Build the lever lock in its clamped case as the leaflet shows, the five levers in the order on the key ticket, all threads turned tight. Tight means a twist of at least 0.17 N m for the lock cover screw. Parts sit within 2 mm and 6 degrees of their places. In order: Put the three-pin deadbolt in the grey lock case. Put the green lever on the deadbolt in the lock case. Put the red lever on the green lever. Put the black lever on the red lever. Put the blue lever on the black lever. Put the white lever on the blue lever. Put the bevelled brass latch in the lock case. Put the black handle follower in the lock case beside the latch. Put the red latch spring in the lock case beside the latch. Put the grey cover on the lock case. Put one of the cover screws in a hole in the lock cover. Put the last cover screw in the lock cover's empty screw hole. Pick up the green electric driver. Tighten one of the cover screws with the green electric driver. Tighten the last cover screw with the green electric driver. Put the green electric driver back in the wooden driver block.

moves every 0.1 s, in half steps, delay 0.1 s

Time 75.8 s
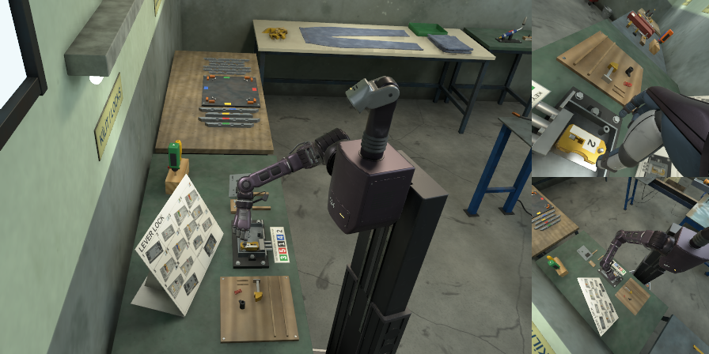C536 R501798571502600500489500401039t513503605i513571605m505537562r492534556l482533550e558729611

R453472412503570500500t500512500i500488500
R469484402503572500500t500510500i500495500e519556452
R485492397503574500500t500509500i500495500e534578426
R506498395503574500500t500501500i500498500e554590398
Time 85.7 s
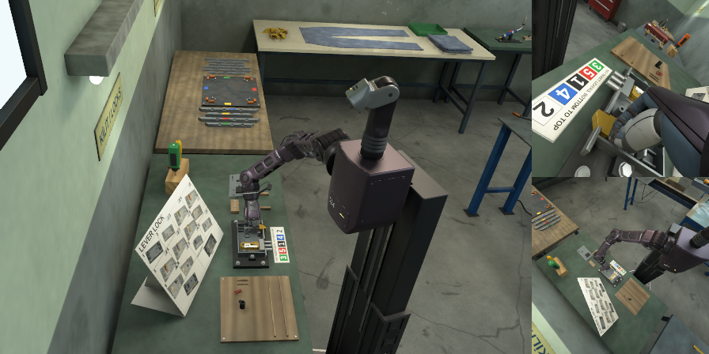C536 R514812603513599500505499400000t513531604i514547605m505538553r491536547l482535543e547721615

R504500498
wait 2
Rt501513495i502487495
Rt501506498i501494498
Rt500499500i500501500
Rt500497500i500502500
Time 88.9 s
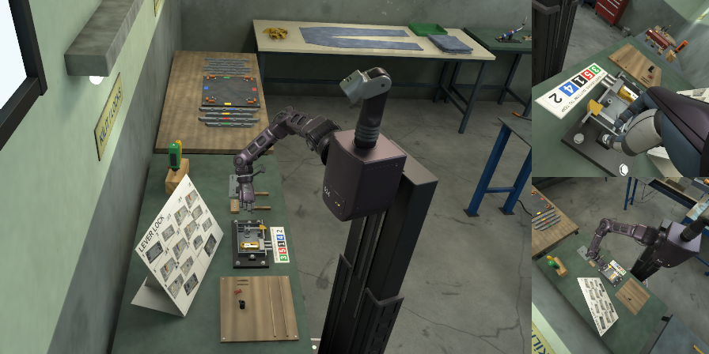C536 R506799615513599501511499401006t512526605i513552606m506537562r492534555l482532550e538706635

B490443528
B490442529
B491442529
B491444528
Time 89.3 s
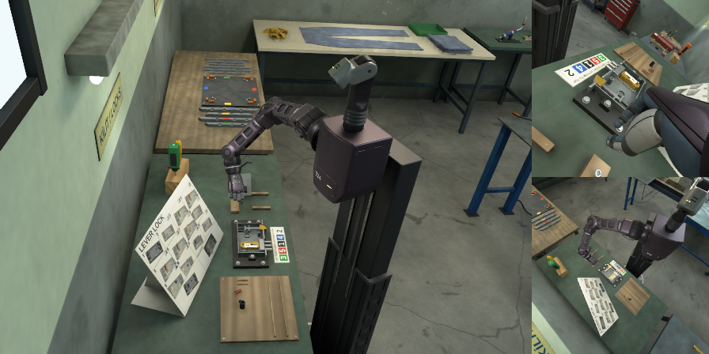C536 R493799633513599502520499402006t512526605i513552606m506537562r492534555l482532550e520706658

B491448526
B491453524
B492459521
B494466517
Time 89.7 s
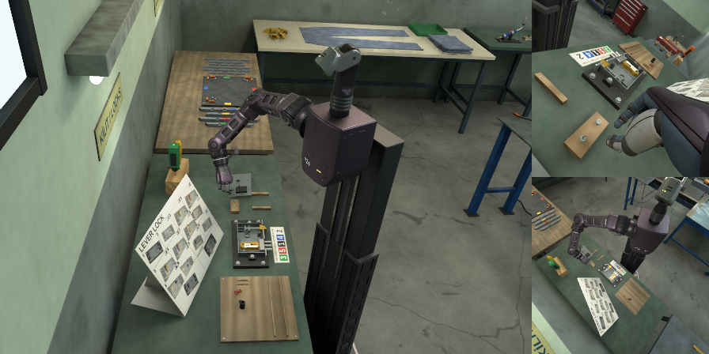C536 R482799645513599503526499403006t512526605i513552606m506537562r492534555l482532550e510706669

B495473513
B497482509
B498491505
hold
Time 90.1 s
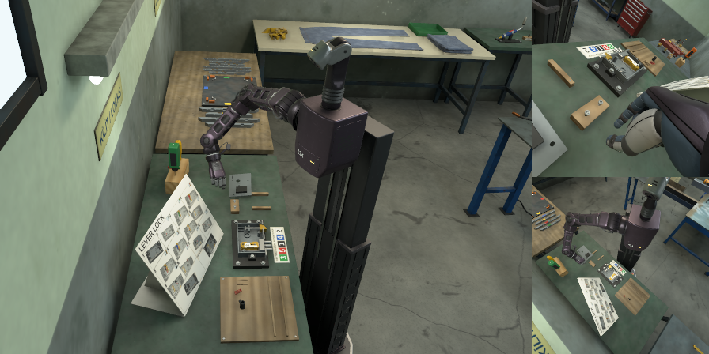C536 R475799652513599503530499405006t512526605i513552606m506537562r492534555l482532550e502705678

hold
hold
hold
hold
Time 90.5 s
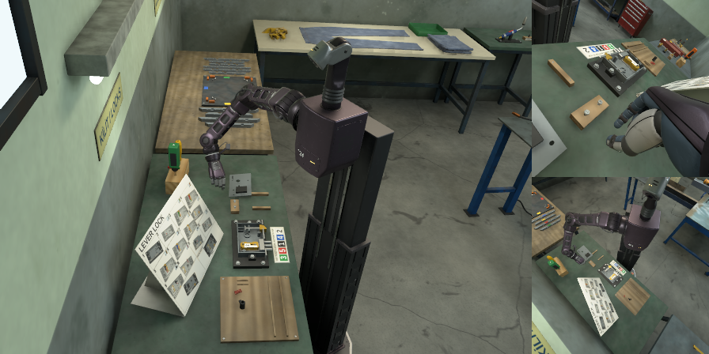C536 R475799651512599504530500405006t512526605i513552606m506537562r492534555l482532550e501706678

R506502476500500508500t500493500i500508500
R514502448501498520500t500492500i500509500
R525502415502496534500
R530502395501496541500
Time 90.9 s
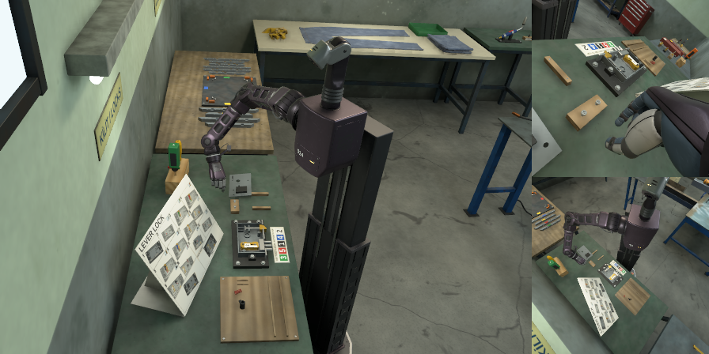C536 R476800648507600504531501405013t512522605i513557606m506537562r492534555l482532550e502704679

R531502388498498541500
R527502392495498536500
R523500397492498530500
R523498400488496522500
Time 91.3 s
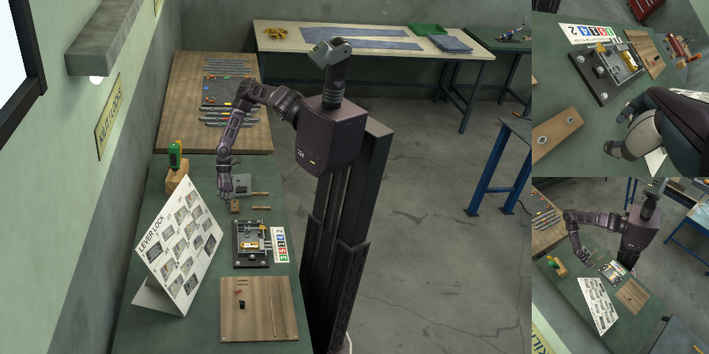C536 R480800629482598504531509405018t512519605i513561606m506537562r492534555l482532550e500700679

R523494400485494516500
R527494395482494514500
R531492385478494512500
R533492374475494510500
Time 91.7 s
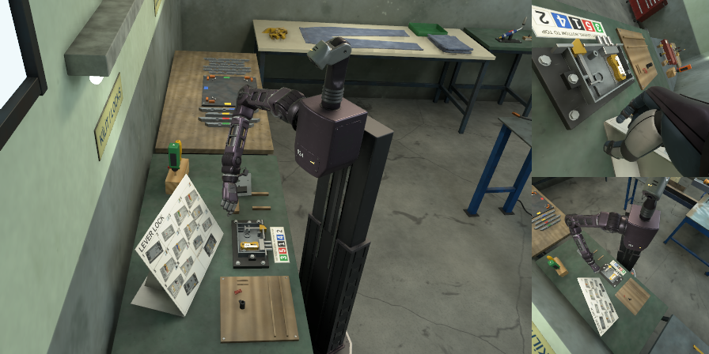C536 R484800610470595494533505406018t512519605i513561606m506537562r492534555l482532550e501708677

R530492365474492508500
R528496364476492506500e540598447
R528498364479490503500e529594435
R530502362480490498500e519590423
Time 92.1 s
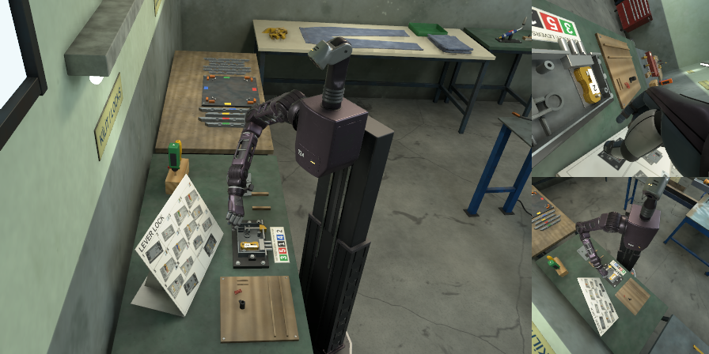C536 R489798585465591478538492408018t512519605i513561606m506537562r492534555l482532550e511727670

R528506364484490497500
R528508364487490494500
R528508364488490492500
R528510364493492493500
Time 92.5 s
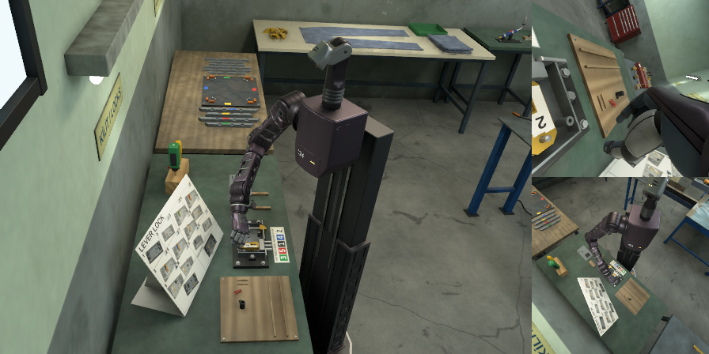C536 R495799559469589466543481412018t512519605i513561606m506537562r492534555l482532550e514744654

R531514364500496500500
R531516367509500508500
R531518369516506515500e566544358
R529518384521510516500
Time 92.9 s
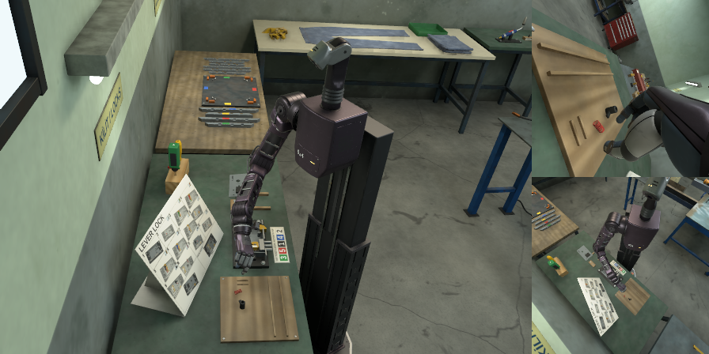C536 R500802533471588464546480414018t512518605i513561606m506537562r492534555l482532550e516755631

R526518402521510516500
R520514424518508513500
R514510443512506511500
R508506464507504507500
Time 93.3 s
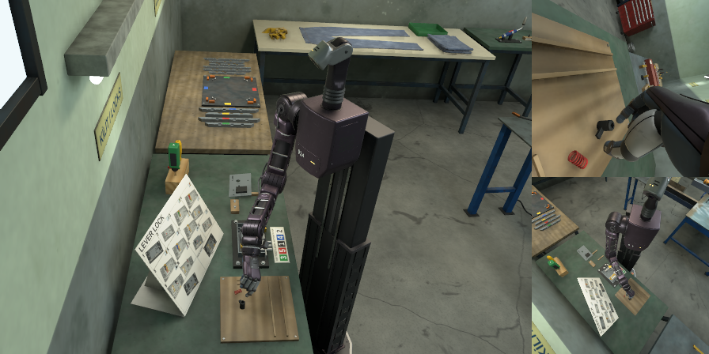C536 R505805512459589478542497409018t512518605i513561606m506537562r492534555l482532550e529758604

R505502483
hold
hold
hold
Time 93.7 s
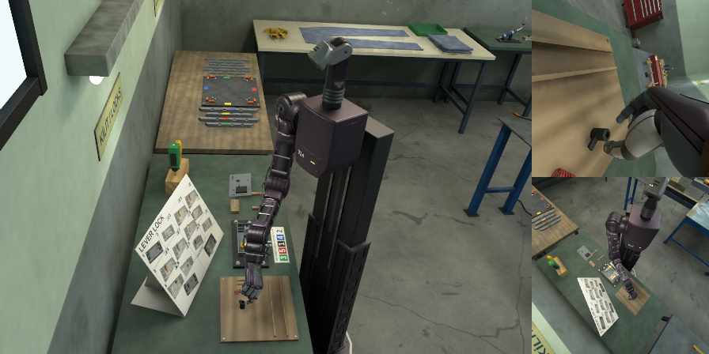C536 R505806509457588481541500409018t512518605i513561606m506537562r492534555l482532550e530758601

hold
hold
R499502501
hold
hold
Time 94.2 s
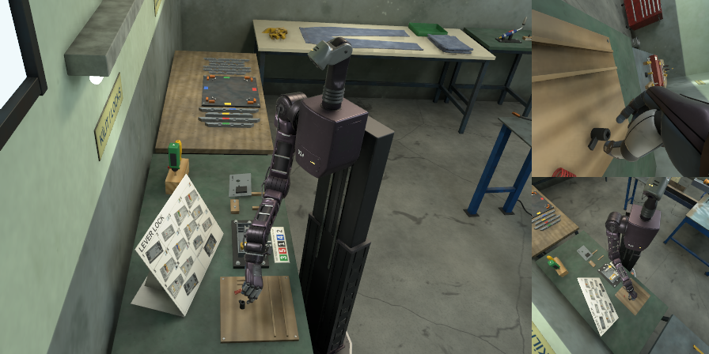C536 R505806509457588480541500409018t512518605i513561606m506537562r492534555l482532550e530758601

hold
R498510496500502500500
R494520492e491498489
R492526490501502501500e482496490
R490524493e478496491
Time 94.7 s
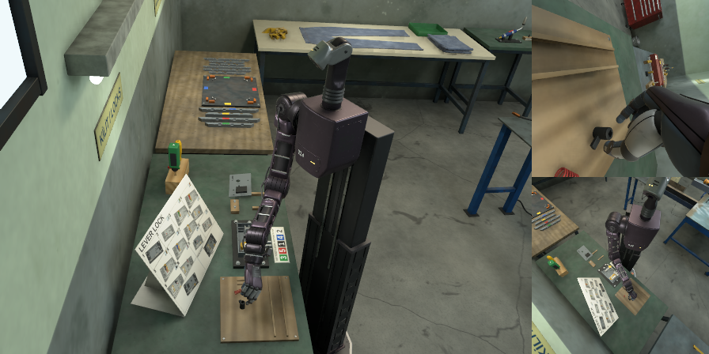C536 R504808509457588481540500408018t512518605i513561606m506537562r492534555l482532550e529758601

R491518495e483498492
R494514497
hold
hold
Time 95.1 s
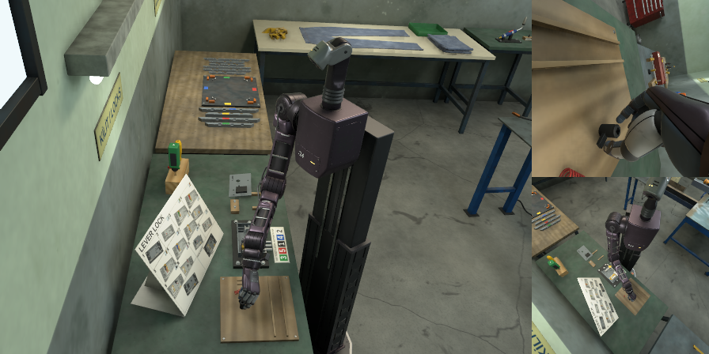C536 R503812508457588482540500408018t512518605i513561606m506537562r492534555l482532550e526757599

R501500499
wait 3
Rt501507500i500494500
hold
Rt500507500i500494500
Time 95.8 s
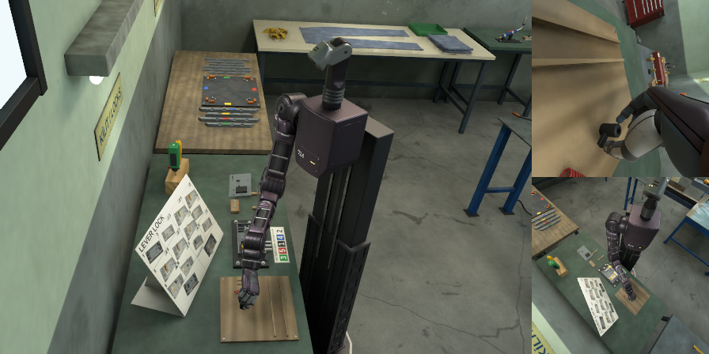C536 R503812508457588481540500408016t512520605i513560606m506537562r492534555l482532550e526757599

Rt500505500i500493500
Rt499505500i500494500
Rt500502499i500497499
Rt500508497i501492497m500500499r500500499
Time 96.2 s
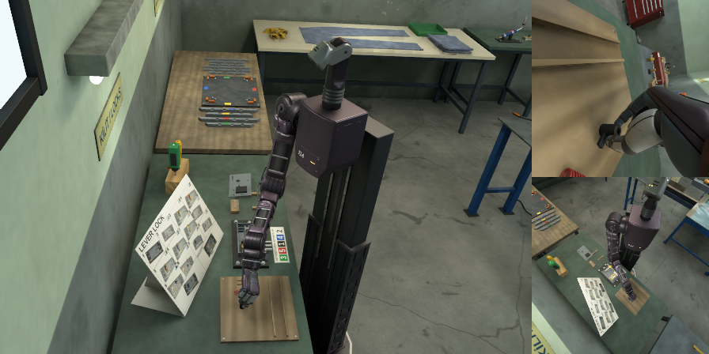C536 R503812508457588481540500408007t513526605i513553606m506537562r492534555l482532550e526757599

Rt501513495i502487495m500500497r500500497l501500498
Rt502516494i503485494
Rm500500497
Rt502515495m500500497r500500498l501500498
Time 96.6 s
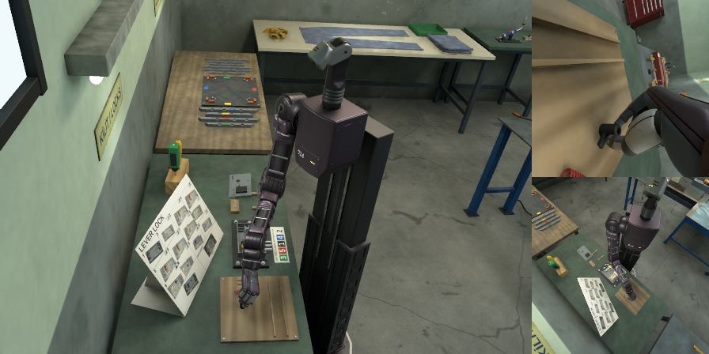C536 R503812508457588481540500408005t513527604i513552605m506537560r492534553l482532548e526757599

R500490500r500500498
R500470503m500500497r500500498l500500498
R500454527499504499500
R502450564499508499500m500500498r500500498l500500498e504508571
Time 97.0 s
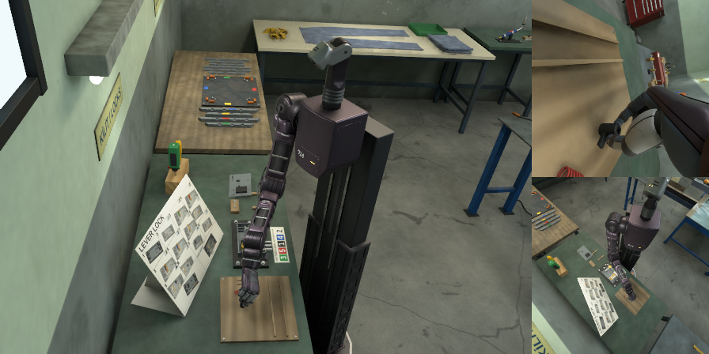C536 R502810508457588481540500408005t513527604i514552605m506537557r492534551l483533546e526757600

R504456600501512499500m500500498r500500498l500501498e503506605
R505462620500514500500e499500620
R505472629500514500500
R504480630500514500500m500501499r500501499l500501499
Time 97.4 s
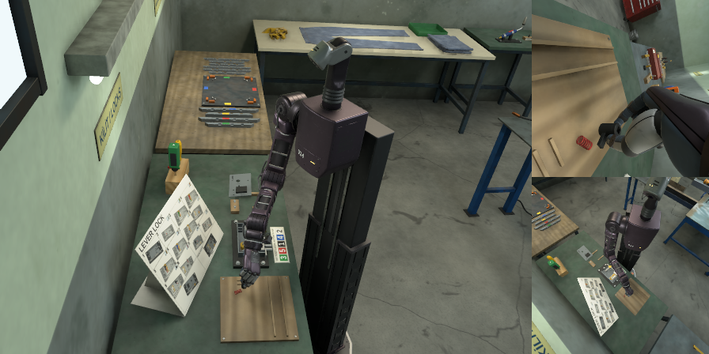C536 R503801524456588484534500406005t513527604i514552605m506537554r492534549l482533544e526758617

R504488630501514501500
R504494630501516501500
R506502631501516501500
R504508630500516500500i501486495r500501499l500501500
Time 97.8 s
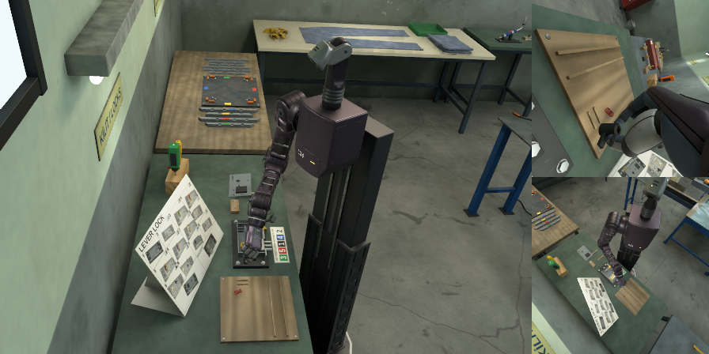C536 R504798549455588488525500403005t513527604i514552605m506538553r492535548l482534543e531754640

R503512629501514501500
R504514627501514501500
R503516619503514500500
R504518603501514499500
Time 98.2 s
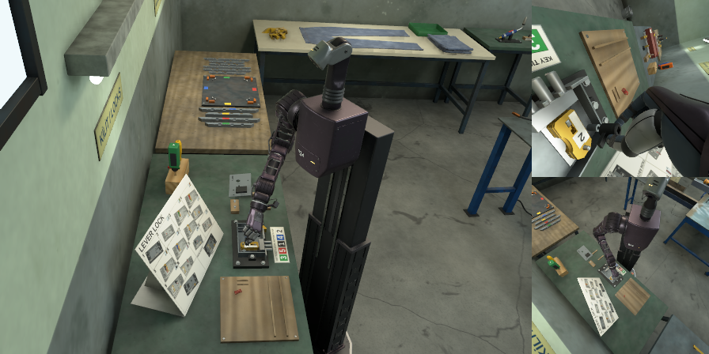C536 R504800575453588493515500401005t513527604i513552605m506538553r492536547l482535543e537742661

R500516584501510501500
R502512561501508501500
R501506538
hold
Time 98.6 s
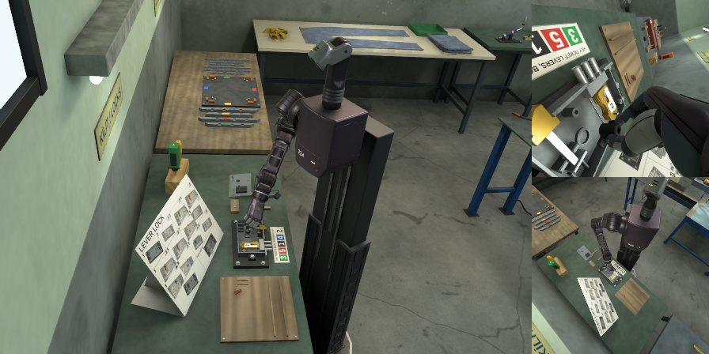C536 R505802592453588496508500400005t513527604i513552605m506538553r492536547l482535543e542732672

R500502503
hold
hold
hold
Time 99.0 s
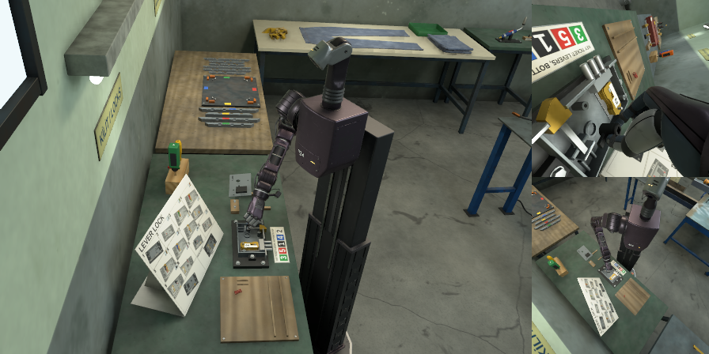C536 R505803595453588497507500400005t513527604i513552605m506538553r492536547l482535543e543731673

hold
R498500496
R498500493
hold
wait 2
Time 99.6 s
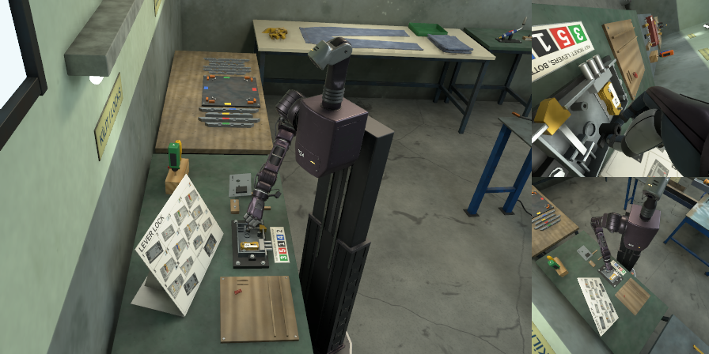C536 R505803594453588497507501400005t513527604i513552605m506538553r492536547l482535543e543731672

hold
R499502499499500499500
R499504499499502499500
R497508497
R500510497
R500512497
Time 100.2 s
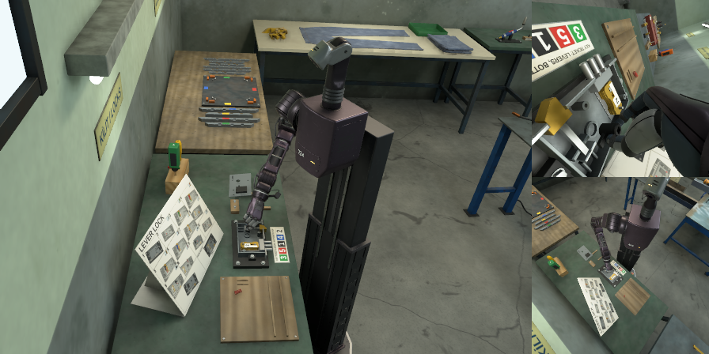C536 R505804594454588497506500400005t513527604i513552605m506538553r492536547l482535543e543732672

R500514497
R500514497
R500514497
R500512497
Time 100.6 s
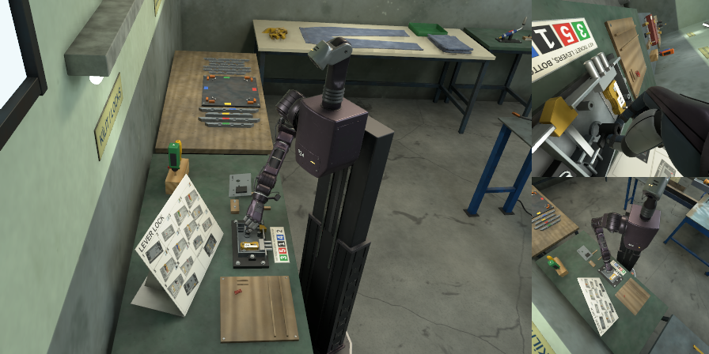C536 R505807594454589497506500400005t513527604i513552605m506538553r492536547l482535543e543733671

R500512497
R500512497
R500512497
R500508497
